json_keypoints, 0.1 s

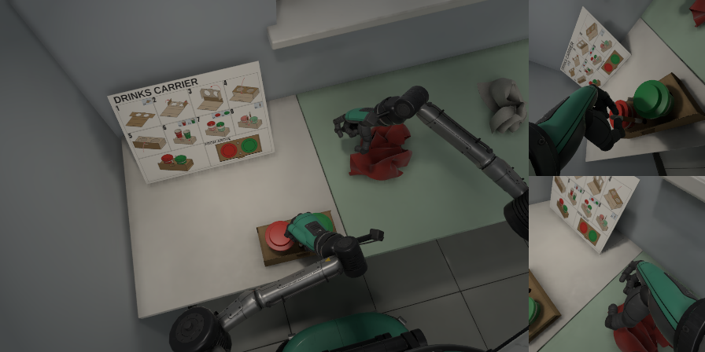R 620 -84 173, -29 25 -92, 91 38 -18, 31, tips 16 15 107, 16 78 108, 6 43 74, -10 40 66, -21 39 60. L 419 110 131, 2 30 -95, -98 -18 -8, 0, tips 18 -35 106, 19 -55 108, 7 -44 67, -10 -41 60, -21 -40 54. Base. Camera 189 211 1035, 42 -6 -90, -25 -97 -5
{"right": {"points": [654.9, -114.1, 283.9, 597.5, -93.6, 177.4, 643.5, -74.5, 168.4], "thumb": [16.1, 15.3, 107.3], "index": [16.0, 78.3, 107.8], "middle": [6.2, 43.4, 74.2], "ring": [-10.0, 40.1, 66.1], "little": [-21.5, 39.2, 59.6]}, "left": {"points": [416.6, 73.2, 245.4, 409.0, 108.0, 130.3, 428.6, 111.7, 131.9], "thumb": [17.9, -34.5, 106.3], "index": [18.6, -54.7, 108.5], "middle": [6.7, -44.2, 67.2], "ring": [-10.3, -41.4, 59.9], "little": [-21.3, -40.2, 54.2]}, "base": [0.0, 0.0, 0.000]}

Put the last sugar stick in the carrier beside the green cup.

{"right": {"points": [654.9, -114.2, 283.9, 597.6, -93.6, 177.5, 643.4, -74.6, 168.4], "thumb": [16.0, 15.4, 107.3], "index": [16.1, 78.2, 107.8], "middle": [6.2, 43.3, 74.2], "ring": [-10.1, 40.1, 66.1], "little": [-21.2, 39.2, 59.7]}, "left": {"points": [417.7, 70.2, 238.3, 408.7, 106.0, 123.7, 428.1, 110.6, 125.3], "thumb": [18.2, -38.1, 104.7], "index": [18.9, -51.7, 106.6], "middle": [6.7, -44.2, 66.9], "ring": [-10.4, -41.9, 59.4], "little": [-20.8, -40.7, 53.8]}, "base": [0.0, -0.1, 0.000]}
